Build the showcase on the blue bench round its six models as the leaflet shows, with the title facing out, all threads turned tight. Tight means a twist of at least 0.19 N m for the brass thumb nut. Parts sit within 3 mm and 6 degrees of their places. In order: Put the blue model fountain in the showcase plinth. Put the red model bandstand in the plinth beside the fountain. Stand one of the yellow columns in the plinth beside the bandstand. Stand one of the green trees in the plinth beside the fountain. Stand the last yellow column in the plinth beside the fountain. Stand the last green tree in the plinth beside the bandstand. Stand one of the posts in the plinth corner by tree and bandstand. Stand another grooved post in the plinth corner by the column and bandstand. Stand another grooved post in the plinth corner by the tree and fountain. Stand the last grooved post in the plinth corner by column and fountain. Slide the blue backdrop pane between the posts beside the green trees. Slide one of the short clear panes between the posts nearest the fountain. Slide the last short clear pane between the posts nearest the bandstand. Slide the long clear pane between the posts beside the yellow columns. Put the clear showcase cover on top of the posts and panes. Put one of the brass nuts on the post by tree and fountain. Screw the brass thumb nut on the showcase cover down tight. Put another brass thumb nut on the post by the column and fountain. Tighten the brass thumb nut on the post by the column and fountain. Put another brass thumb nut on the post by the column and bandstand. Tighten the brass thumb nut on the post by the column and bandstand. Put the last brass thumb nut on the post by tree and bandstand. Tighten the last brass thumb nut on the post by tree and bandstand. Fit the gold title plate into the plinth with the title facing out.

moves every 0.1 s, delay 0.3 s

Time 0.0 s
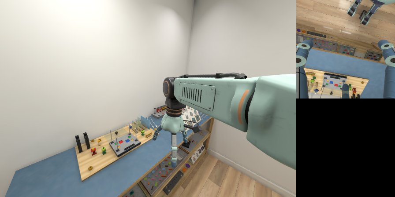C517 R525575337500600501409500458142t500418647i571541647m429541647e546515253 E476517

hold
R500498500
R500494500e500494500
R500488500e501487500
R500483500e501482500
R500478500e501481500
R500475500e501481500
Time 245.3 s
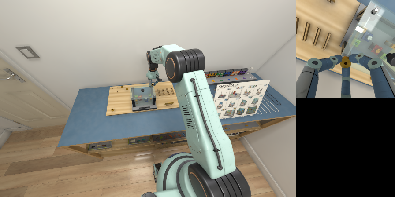C553 R510645402500600500401500514018t500483646i515508646m486509646e531548326 E493553

R500499500500557500500
R500499500500557500500
R500500500500557500500i481493490m517487489
R500500500500558500500
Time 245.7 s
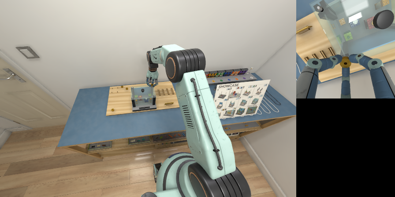C553 R510645402500600500446500584018t500483646i515508646m485509647e531548326 E493553

R501499500500558500500
R501499500500557500500
R500500500500557499500
R500500500500557499500
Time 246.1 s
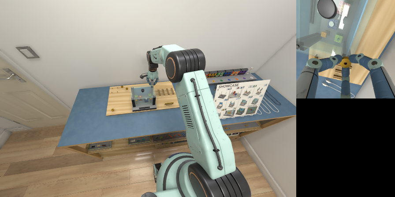C553 R510645402500600500529500596018t500483646i515508646m485509647e531548326 E493553

R500499499501558500500
R500499499501558500500
R500500499500557500500
R500499499500557500500
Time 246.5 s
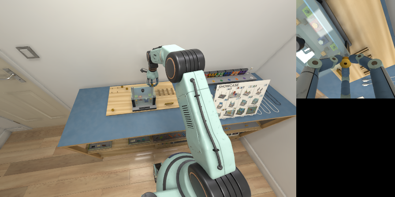C553 R510645403500600500592500540018t500483646i514508646m485508647e531548326 E493553

R500499499500558500500i481494490
R500500499500557499500
R500500499500553499500
R499499499500533500500
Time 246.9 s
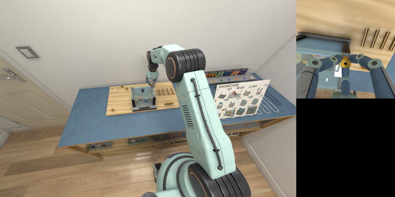C553 R510645402500600500590500456018t500483646i515508646m485508647e532548326 E493553

hold
R500499500500502500500
hold
Rt500510495i484495492m515490490
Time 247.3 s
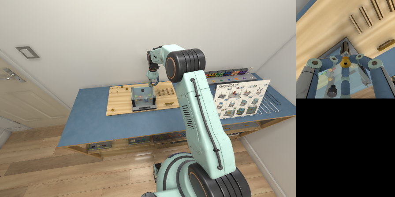C553 R510645402500600500548500412018t500483646i514509646m485508647e531548326 E493553

Rt500508496i487497494m513491492
R499499499
R499499499500499500500t500504498i493498497m507495496
R499500499500497500500t500501500i500499500m501500500
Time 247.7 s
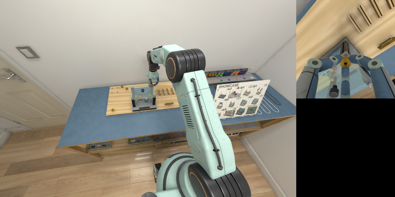C553 R510645403500600500547500412019t500483646i514509646m484508647e532548326 E493553

R499500499500485500500t500498500i502501500m498501500
R500499500500464500500t500496500i503502500m497502500
R500500500500450500500m497502500
R500500500500446500500i502501500
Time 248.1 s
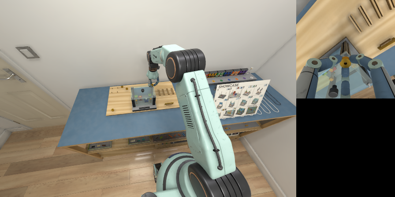C553 R510645402500600500551500414021t500482647i515510647m484509647e531548326 E493553

R500500500500444500500i502501500m498501500
R500500500500445501500m499501500
R500500500499446501500t500499500i502500500
R500500500499445500500
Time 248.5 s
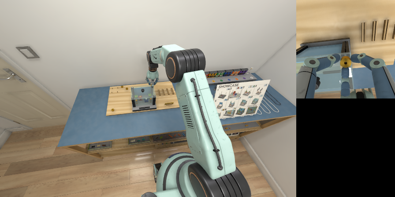C553 R510645403500600500596500471028t500478646i518511647m481511647e531548326 E493553

R500500500500445500500
R500500500500445500500
R500500500500445500500
R500500500500445500500
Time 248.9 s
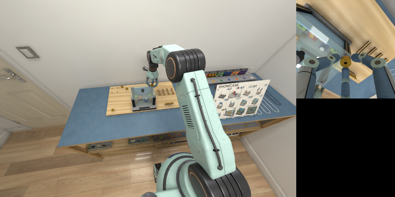C553 R510645402500600500586500551030t500477646i520512647m480511647e531548326 E493553

R500500500499445500500
R500500500499446500500
R500500500500445501500
R500500500500445501500
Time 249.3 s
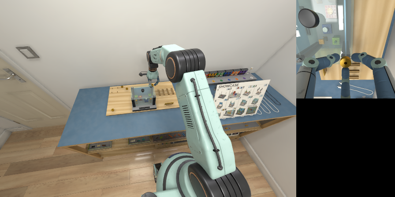C553 R510645402500600500520500598030t500477646i520511647m480511647e531548326 E493553

R500500500500446500500
R500500500500445500500
R500500500499445500500
R500500500499446500500
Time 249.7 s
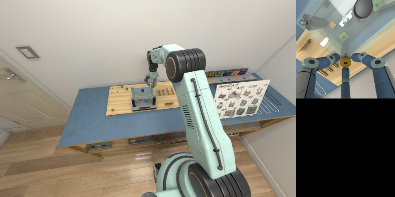C553 R510645402500600500441500581030t500477646i520511647m480511647e531548326 E493553

R500500500500445500500
R500500500500445500500
R500500500500444500500
R500500500500446500500
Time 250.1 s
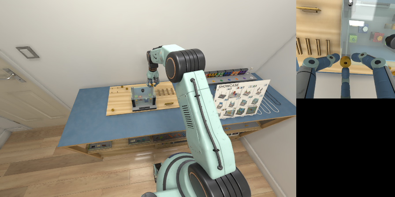C553 R510645402500600500401500512030t500477646i520511647m480511647e531548326 E493553

R500500500500444500500
R500500500500445500500
R500500500500446500500
R500500500499446500500
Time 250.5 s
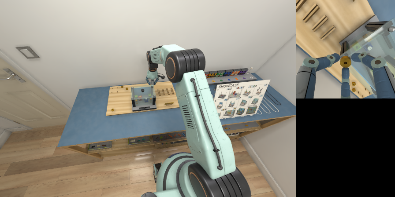C553 R510645402500600500425500434030t500477646i520511647m480511647e531548326 E493553

R500500500499457500500
R500500500500479501500
hold
hold
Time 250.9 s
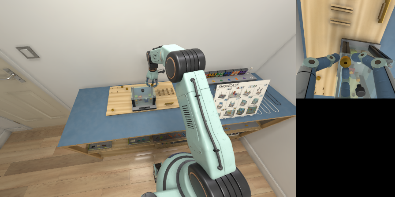C553 R510645403501600500496500400030t500477646i520511647m480511647e531548326 E493553

hold
R500500500500501500500t500504500i495497500m505497500
R500500500500503500500
R500500500500505500500t500504500
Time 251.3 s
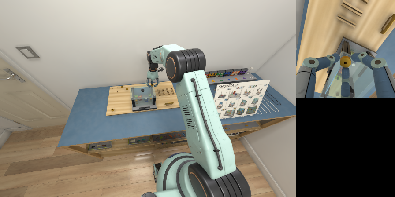C553 R510645402500600500506500400030t500477646i520511647m480511647e531548326 E493553

R500500500500507500500t500504501i495497500m505497500
R500501500500512500500t500502499i496498498m504498498
R500501500500520499500t500507497i490495495m510494495
R500501500500536499500t500512493i483491490m516490490
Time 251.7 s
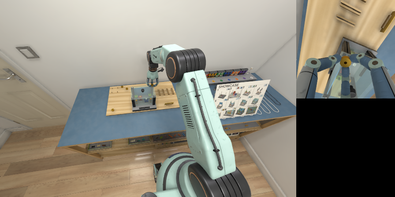C553 R510644402500600500499500400022t500481647i516509647m484509647e531547326 E493553

R500500500500550500500t500514493i482491489m518489489
R501500500500556500500m517490490
R501500500500558500500t500512494
R500499500500558500500m517491490
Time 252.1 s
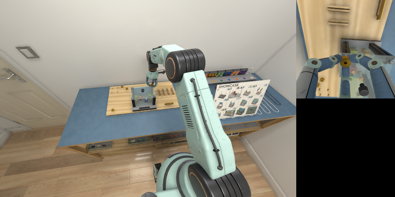C553 R510645402500600500450500413018t500482646i515508646m485508646e531548326 E493553

R500499500500557499500i483490490
R500500500500558499500
R500500500501557500500
R500499500501557500500
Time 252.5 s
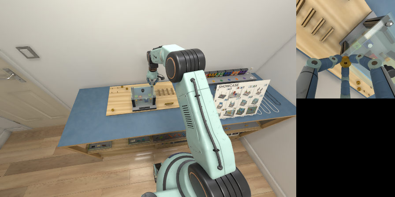C553 R510645402500600500402500482018t500483646i515508646m485508646e531548326 E493553

R500499500500556500500
R500500500500557500500
R500499499500557500500
R500499499500557500500
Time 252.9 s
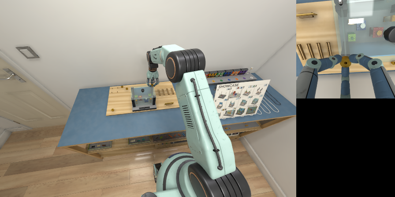C553 R510645403500600500422500563018t500482646i515508646m485508646e531548326 E493553

R500500500500557500500
R500500500500557500500
R500499500500558499500
R500499500500557499500
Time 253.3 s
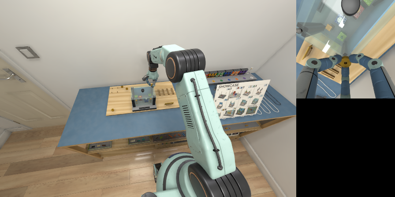C553 R510645402500600500497500600018t500482646i515508646m485508646e531548326 E493553

R499500500501557500500
R500499500501558500500
R500499500500558500500
R499500500500557500500
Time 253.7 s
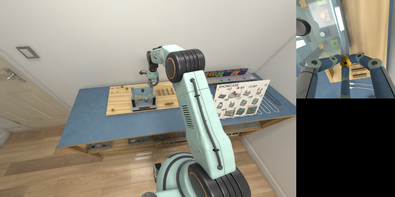C553 R510645402500600500574500567018t500482646i515508646m485508646e531548326 E493553

R500500500500558500500
R500499500500558499500
R500499501500557499500
R500500501501558499500
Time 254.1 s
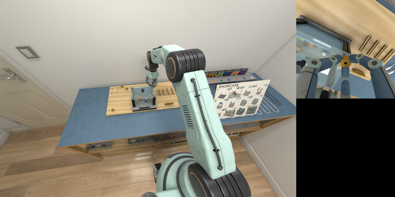C553 R510645402499600500599501486018t500482646i515508646m485508646e532548326 E493553

R500499500501553500500
R500499500500533500500
R500500501500512500500
hold
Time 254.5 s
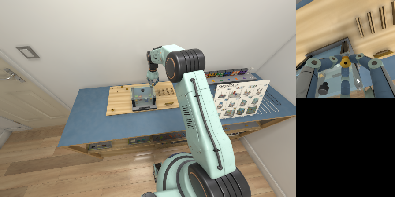C553 R510645402500600500556500417018t500482646i515508646m485508646e531548326 E493553

hold
R500499500500498500500t500509496i487493493m513494493
R500499500500493500500t500503499i495497498m505498498
R500499500500474500500t500499500i501500500m499501500
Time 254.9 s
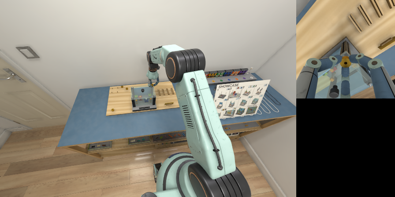C553 R510645403500600500547500412018t500483646i515508646m485508646e531548326 E493553

R500500500500455500500t500497500i503501500m498502500
R500500500500446500500t500497500m498502500
R500500500499445500500
R500500500499445500500t500499500i501500500
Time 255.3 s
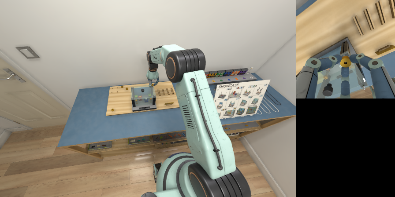C553 R510645402500600500576500435023t500481646i516510647m483509647e531548326 E493553

R500501500500445501500i502501500m498501500
R500500500500445501500t500499500
R501500500500446500500
R500500500500445500500i501501500m499501500
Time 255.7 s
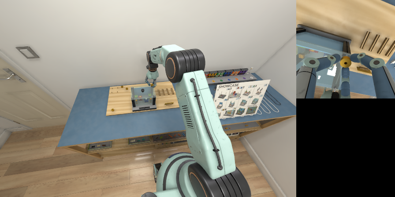C553 R510645402500600500599500513026t500479646i518510646m482510647e531548326 E493553

R500500500499445500500t500499501
R500500500499445500500
R500500500500445500500
R500500500500445501500
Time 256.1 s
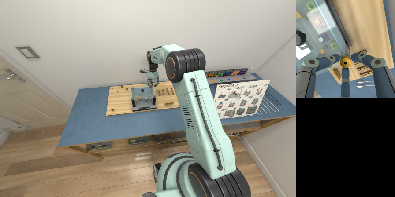C553 R510645402500600500558500581029t500478646i520511646m480511647e531548326 E493553

R500500500499444500500
R500500500500445500500
R500500500500446500500
R500500500500444500500
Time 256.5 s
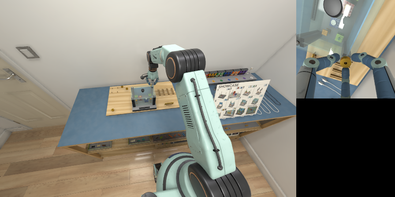C553 R510645402500600500478500598030t500477647i520511647m480511647e531548326 E493553

R500500500499444500500
R500500500499445500500
R500500500500445500500
R500500500500445501500
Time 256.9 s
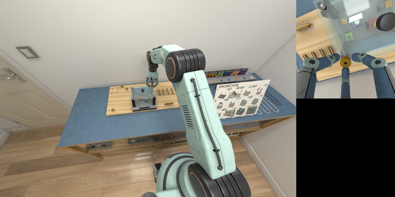C553 R510645402500600500414500550030t500477647i520511647m480512647e531548326 E493553

R500500500500444500500
R500500500500445500500
R500500500499445500500
R500500500499445500500
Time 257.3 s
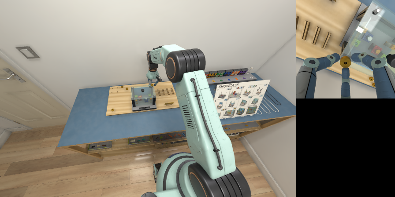C553 R510645402500600500405500470030t500477647i520512647m480512647e531548326 E493553

R500500500500445500500
R500500500500444501500
R500500500500448501500
R500500500500468500500
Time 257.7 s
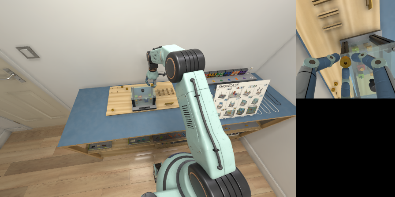C553 R510645402500600500458500409030t500477647i520512647m480512647e531548326 E493553

R500500500500489500500
R500500500
hold
Rt500506500i496498500m504497500
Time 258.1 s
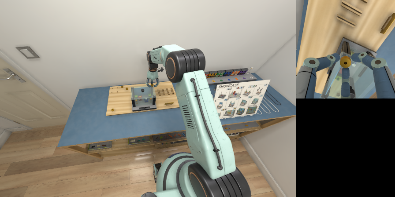C553 R510645402500600500506500400030t500477647i520512647m480512647e531548326 E493553

R500500500500502500500
R500499500500503500500t500506500i496498500m505497500
R500499500500504500500t500501500i496497500m505498500
R500500500500507500500i496497500m501500500
R500500500500513500500t500505498i497498498m504497498
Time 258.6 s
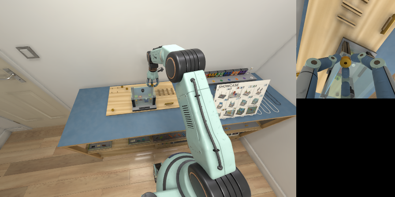C553 R510645402500600500505500400023t500481647i517510647m483510647e531548326 E493553

R500500500500521500500t500511495i490495494m511493494
R500500500500536499500t500513494i487494493m514491492
R501500500500549499500
R501500500501555500500t500512495i487493493
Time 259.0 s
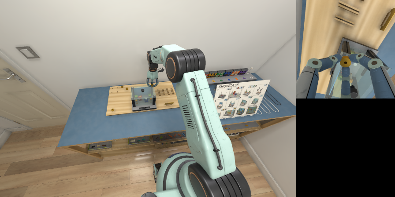C553 R510645402500600500489500401021t500482647i516508647m484510647e531548326 E493553

R500499500501558500500t500513494i485492492m515490492
R500499500500558500500t500514493i483491490m516489490
R500500500500558500500t500515493i482491490m517489490
R500499499500558500500
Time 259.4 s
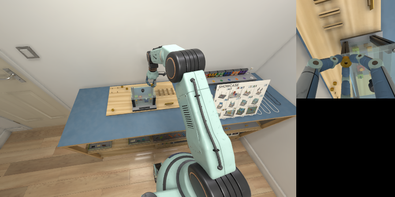C553 R510645403500600501426500433019t500483647i516509646m485509646e531548326 E493553

R500499499500557500500
R500500500500558500500
R500499500500557500500
R499499500500558500500
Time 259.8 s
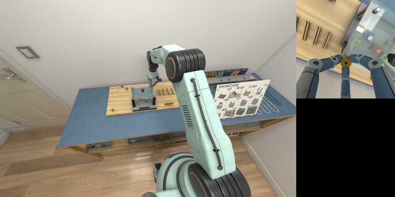C553 R510645402500600500401500514018t500484647i515509646m485508646e531548326 E493553

R499499500500557499500
R499499500500558499500
R500500500500557500500
R500499500501557500500
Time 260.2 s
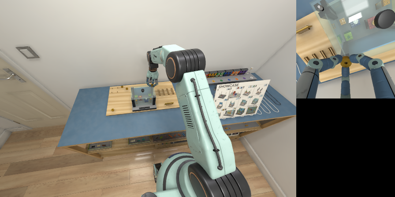C553 R510645402500600500446500584018t500484647i515509646m485508646e531548326 E493553

R500499501501558500500
R500500501500558500500
R500499501500557500500
R500499501501558499500
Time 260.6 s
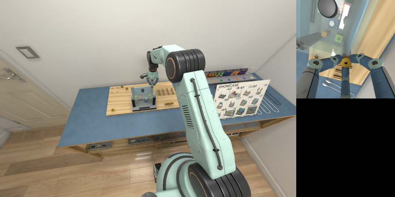C553 R510645402500600500529500596018t500483647i515509646m485508646e531548326 E493553

R500500501501557499500
R500499501501557500500
R501499501500558500500
R501500501500557500500
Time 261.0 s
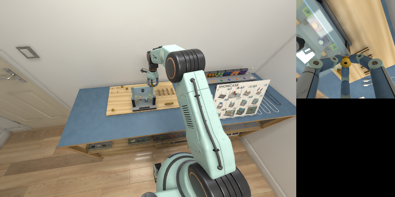C553 R510645402500600500592500540018t500483647i515509646m485508646e531548326 E493553

R501500500501558500500
R501499500501558499500
R501499500500553499500
R501500500500533500500
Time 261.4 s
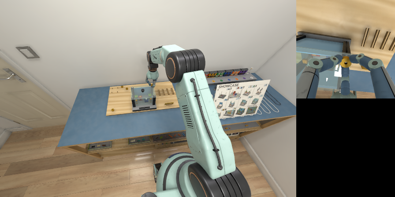C553 R510645403500600500590500455018t500484647i515509646m485508646e532548326 E493553

R501499500500512500500
hold
hold
R501499500500498500500t500511495i487492493m514493493
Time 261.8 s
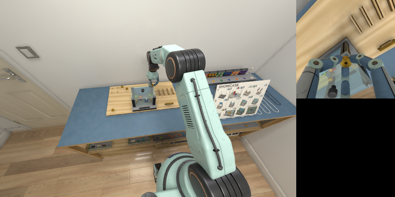C553 R510645403500600500547500412018t500484647i515509646m485508646e532548326 E493553

R501499500500493500500t500504498i496497498m505498498
R501499500500474500500t500499500i501500500m499500500
R501500500500455500500t500497500i503501500m498501500
R500500500500446500500t500495500i505502500m497502500
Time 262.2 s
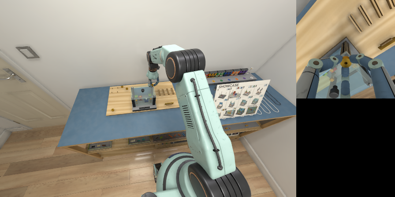C553 R510645403500600500549500413019t500483647i515509646m484508647e532548326 E493553

R500500500499445500500t500495499i505502500m497503499
R500500500499445500500i503501500m498503499
R500500500500446501500m499502500
R500500500500445501500
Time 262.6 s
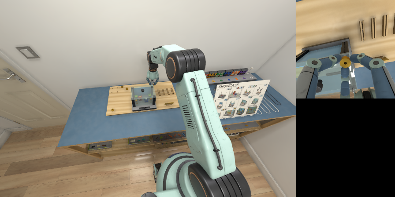C553 R510645403500600500592500461026t500479647i518511646m481509647e531548326 E493553

R500500500500444500500
R500500500500445500500
R500500500499445500500t500501500
R500500500499445500500
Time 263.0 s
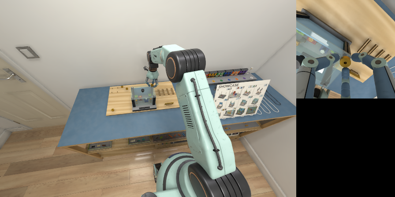C553 R510645403500600500591500541031t500476646i520511646m480512647e531548326 E493553

R500500500500445500500
R500500500500444501500
R500500500499445501500
R500500500500445500500
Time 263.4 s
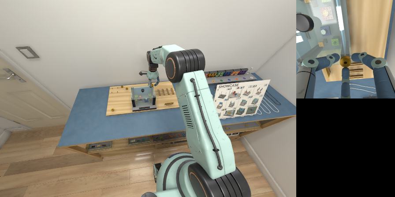C553 R510645403500600500531500595031t500477646i520511646m480512647e531548326 E493553

R500500500500445500500
R500500500500445500500
R500500500500444500500
R500500500500445500500
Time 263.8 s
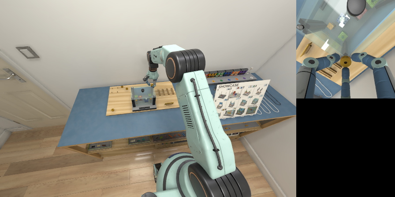C553 R510645403500600500450500587030t500477646i520511646m480512647e531548326 E493553

R500500500499446500500
R500500500499446500500
R500500500500445500500
R500500500500445500500
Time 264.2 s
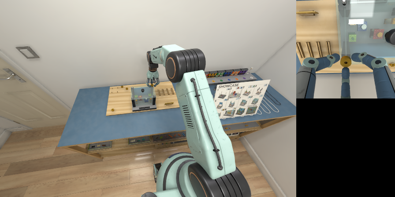C553 R510645403500600500402500521030t500477646i520511646m480512647e531548326 E493553

R500500500500446500500
R500500500500446500500
R500500500500445501500
R500500500499444501500
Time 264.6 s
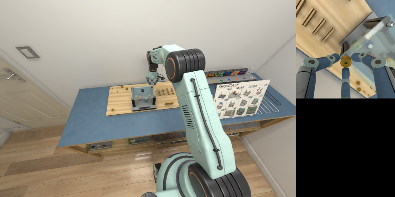C553 R510645403500600500418500442030t500477646i520511646m480512647e531548326 E493553

R500500500500449500500
R500500500500468500500
R500500500500489500500
R500500500
